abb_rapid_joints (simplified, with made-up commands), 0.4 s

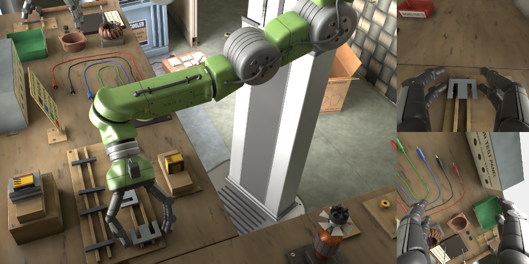R joints 42 -29 87 67 122 151 119, 390 -454 174, 19 -8 -98, 73 -65 20, 126, tips 18 -74 147, 18 74 147, -18 74 147, -18 -74 147. L joints -20 -9 69 26 98 106 -30, 556 228 36, 24 71 -66, 95 -32 0, 65, tips 18 41 147, 18 -41 147, -18 -41 147, -18 41 147. Torso joints 743. Base. Camera 756 615 695, -48 -56 -68, -76 65 0
T_ROB_R: MoveAbsJ [42.3,-28.9,87.3,66.9,122.3,150.5,119.0], v10, fine, tool0;
T_ROB_R: g_MoveTo 126.1;
T_ROB_R: Set_thumb [18.4,-73.8,146.7];
T_ROB_R: Set_index [18.4,73.6,146.7];
T_ROB_R: Set_middle [-18.4,73.6,146.7];
T_ROB_R: Set_ring [-18.4,-73.6,146.7];
T_ROB_L: MoveAbsJ [-19.5,-9.3,69.1,26.4,97.6,106.4,-30.2], v10, fine, tool0;
T_ROB_L: g_MoveTo 65.3;
T_ROB_L: Set_thumb [18.4,40.8,146.6];
T_ROB_L: Set_index [18.4,-40.5,146.6];
T_ROB_L: Set_middle [-18.4,-40.5,146.6];
T_ROB_L: Set_ring [-18.4,40.6,146.6];
Set_torso [743.0];
Set_base [0.0,0.0,0.0];

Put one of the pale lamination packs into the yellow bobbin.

T_ROB_L: MoveAbsJ [-19.5,-9.4,69.1,26.4,97.7,106.4,-30.3], v10, fine, tool0;
T_ROB_L: g_MoveTo 54.1;
T_ROB_L: Set_thumb [18.4,34.7,146.6];
T_ROB_L: Set_index [18.4,-35.5,146.5];
T_ROB_L: Set_middle [-18.4,-35.5,146.5];
T_ROB_L: Set_ring [-18.4,35.6,146.5];
